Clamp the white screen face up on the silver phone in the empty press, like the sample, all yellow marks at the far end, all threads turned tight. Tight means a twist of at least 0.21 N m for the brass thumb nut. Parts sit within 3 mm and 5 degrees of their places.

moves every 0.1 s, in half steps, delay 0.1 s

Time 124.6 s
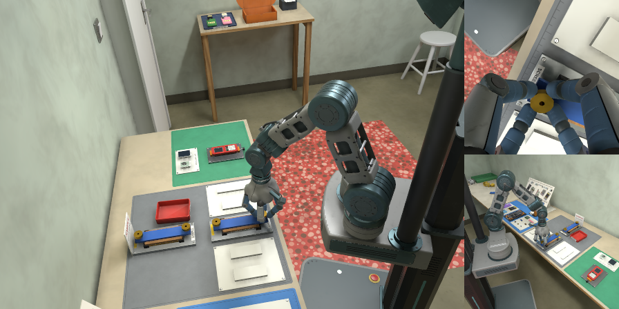C539 R509741467500600500407500537025t500479657i521500656m500523657r478500656e551624442

R500498504501614502500
R500498504500616500500
R500498504500616500500e503504501
R500498504500614500500
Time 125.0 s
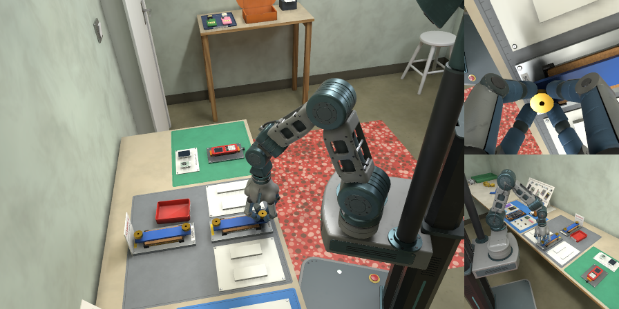C539 R508741467500600500465500594025t500479657i521500656m500522657r478500656e550623442

R500498504501614502500
R500498504500614500500
R502498504500614500500
R502498504500614500500
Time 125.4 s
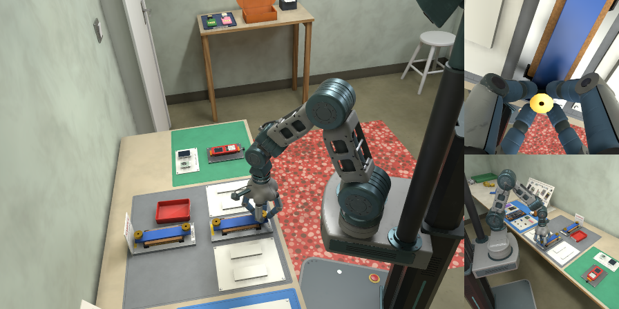C539 R508741467500600500535500594025t500479657i521500656m500522657r478500656e550623442

R502498504500616500500
R502498504500616500500
R502498504500614500500e504500498
R501498502500614500500
